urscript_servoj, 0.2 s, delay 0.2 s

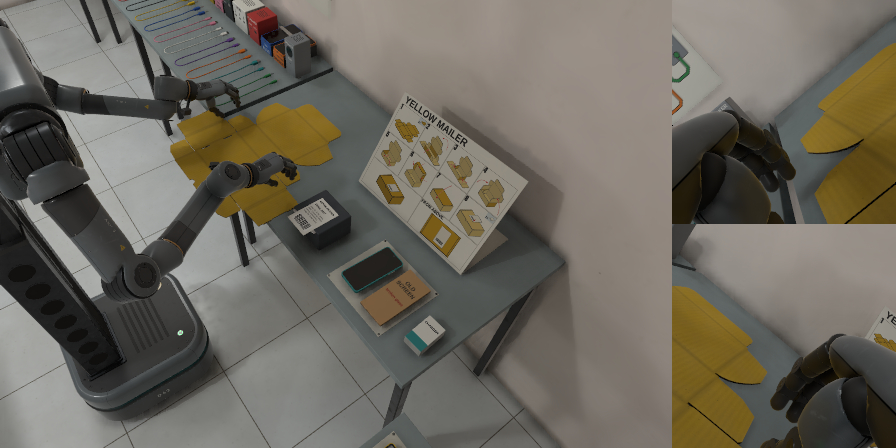R joints 3 41 -38 105 -18 -34 62, 576 -180 68, 41 7 -91, 90 14 42, 25, tips 16 24 124, 25 67 125, 6 66 124, -14 66 121. L joints 3 31 -31 94 -20 -31 57, 609 211 36, 41 -2 -91, -91 6 -41, 45, tips 16 -11 124, 26 -73 124, 6 -73 124, -15 -73 121. Torso joints 717. Base. Camera 138 -1083 1125, 35 50 -79, 83 -56 1
servoj([0.0463, 0.7163, -0.6590, 1.8361, -0.3159, -0.6013, 1.0801]) # right
rq_move(188) # right
set_thumb([0.016, 0.024, 0.124]) # right
set_index([0.025, 0.067, 0.125]) # right
set_middle([0.006, 0.066, 0.124]) # right
set_ring([-0.014, 0.066, 0.121]) # right
servoj([0.0574, 0.5468, -0.5451, 1.6366, -0.3513, -0.5440, 0.9987]) # left
rq_move(135) # left
set_thumb([0.016, -0.011, 0.124]) # left
set_index([0.026, -0.073, 0.124]) # left
set_middle([0.006, -0.073, 0.124]) # left
set_ring([-0.015, -0.073, 0.121]) # left
set_torso([0.717])
set_base([0.000, 0.000, 0.0000])

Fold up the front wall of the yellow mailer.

servoj([-0.2632, 0.7741, -0.6024, 2.0769, -0.5038, -0.4854, 1.0962]) # right
rq_move(179) # right
set_thumb([0.017, 0.024, 0.123]) # right
set_index([0.025, 0.070, 0.125]) # right
set_middle([0.006, 0.070, 0.124]) # right
set_ring([-0.014, 0.070, 0.121]) # right
servoj([0.1278, 0.6495, -0.6413, 1.7222, -0.1680, -0.6161, 0.9070]) # left
rq_move(113) # left
set_thumb([0.017, -0.012, 0.124]) # left
set_index([0.026, -0.081, 0.124]) # left
set_middle([0.006, -0.081, 0.124]) # left
set_ring([-0.015, -0.081, 0.121]) # left
set_base([0.000, 0.000, -0.0002])
